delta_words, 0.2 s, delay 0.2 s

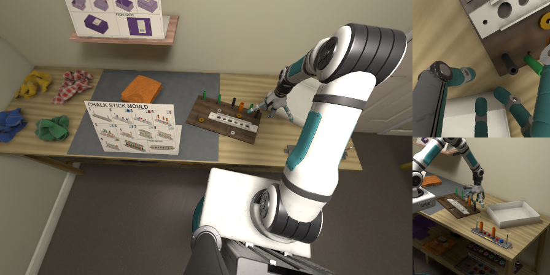R 349 767 530, 0 100 0, 22 0 98, 36, tips 0 -26 147, 113 -37 129, 16 21 147, -16 21 147, -112 -37 129. Base. Head 12 64. Camera 895, 0 90 44, 100 0 0

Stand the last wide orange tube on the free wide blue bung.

R left 85 down 12 away 57 cw 4 open 1i500500500m500500500r500501500l500500500 E500500
